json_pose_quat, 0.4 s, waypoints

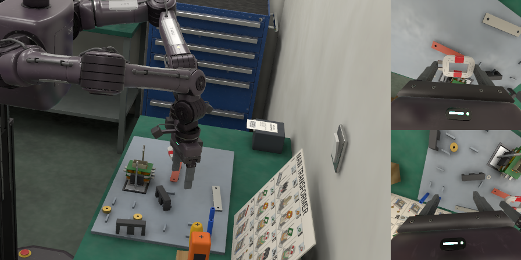R 527 -144 147, 0 0 -100, -49 87 0, 83. L 489 58 111, 1 0 -100, 36 -93 1, 88. Base. Camera 618 -1462 975, -5 89 -46, 99 11 12
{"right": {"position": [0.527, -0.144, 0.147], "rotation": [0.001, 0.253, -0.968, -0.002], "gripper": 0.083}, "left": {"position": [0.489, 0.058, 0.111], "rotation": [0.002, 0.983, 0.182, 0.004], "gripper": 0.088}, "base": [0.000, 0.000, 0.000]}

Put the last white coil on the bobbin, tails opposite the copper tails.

{"left": {"position": [0.425, 0.028, 0.141], "rotation": [0.000, 0.867, 0.499, 0.001], "gripper": 0.080}}
